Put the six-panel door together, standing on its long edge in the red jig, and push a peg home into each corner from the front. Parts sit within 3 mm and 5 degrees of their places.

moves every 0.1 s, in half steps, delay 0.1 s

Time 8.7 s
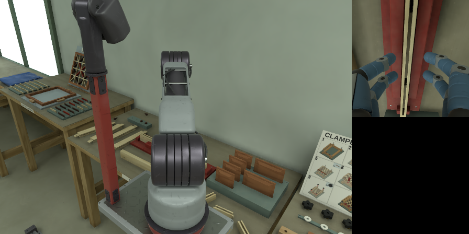C527 R500692554500600501551499586046t518469646i518531647m482531647r482469646e500565484

R578482477500440498500
R578482477500440496500
R578482477500442496500
R576484477500442496500
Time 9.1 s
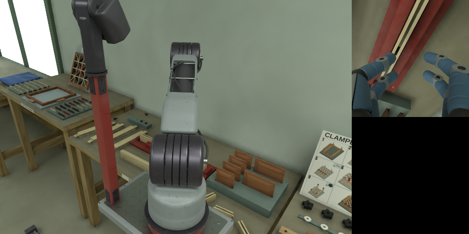C527 R518686548502600502505498600046t518469646i518531647m482531647r482469646e511556480

R578482477498440496500
R578482477498440496500
R578482477498440496500
R578482477498442496500
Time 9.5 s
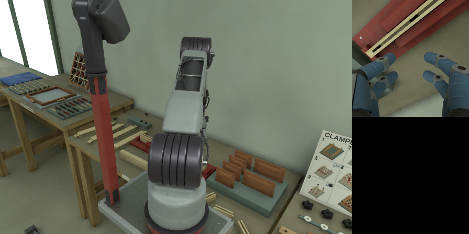C527 R535683543503600503463499593046t518469646i518531647m482531647r482469646e520552476

R578482477498442496500
R580480477498440496500
R578480475496440494500
R578482475496440494500
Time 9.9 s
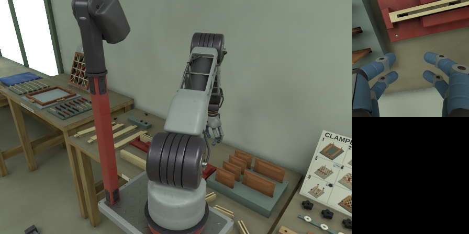C527 R549679539505600503431501573046t518469646i518531647m482531647r482469646e527549473

R578482477496442496500
R578482477496442496500
R578482477494440494500
R578482477494440494500
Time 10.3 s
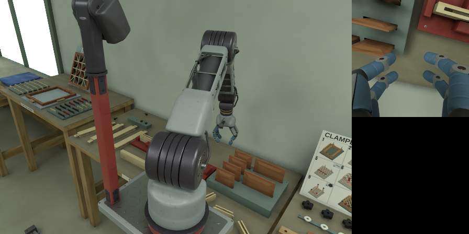C527 R566675534507600503407505537046t518469646i518531647m482531647r482469646e536547469

R578482477494442496500
R578482477494442496500
R578482477492440493500
R578482477492440493500
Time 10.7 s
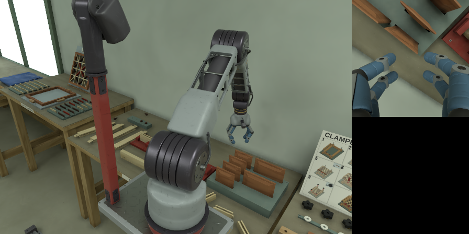C527 R585671528509600503401509489046t518469646i518531647m482531647r482469646e546546464

R576482477492442495500
R576482477492444495500
R567486481492448495500
R555488484494458496500
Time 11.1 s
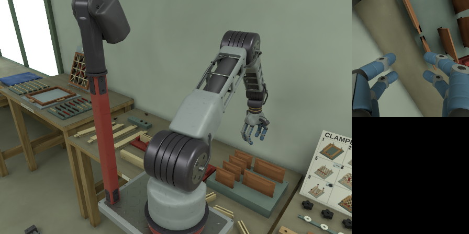C527 R601667523512599502415511449046t518469646i518531647m482531647r482469646e553546460

R531494490496474498500
hold
R500500500
hold
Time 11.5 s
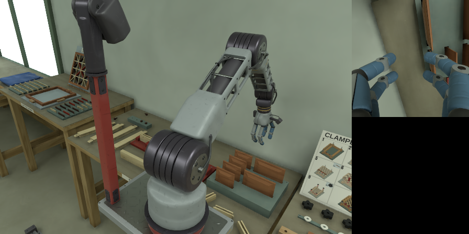C527 R606666521513599501424511436046t518469646i518531647m482531647r482469646e555547459

hold
B500503500
B500507500
B500513500
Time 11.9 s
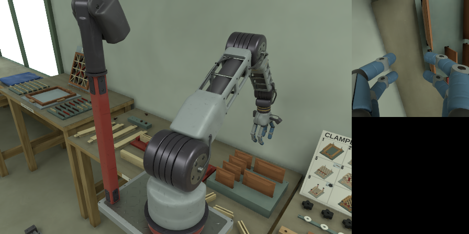C527 R606666522513599501424511436046t518469646i518531647m482531647r482469646e554547459

B500519500
B500524500
B500529500
B500534500
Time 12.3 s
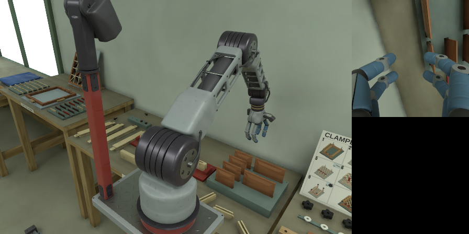C527 R599666527513599501424511436046t518469646i518531647m482531647r482469646e549547464

B500539500
B499544500
B499548501
B500552501
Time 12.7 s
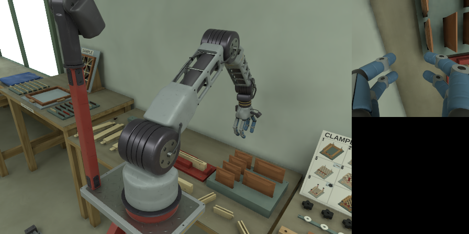C527 R584666540513599501424511436046t518469646i518531647m482531647r482469646e532547477

B500556500
B500560500
B500563500
B500566500
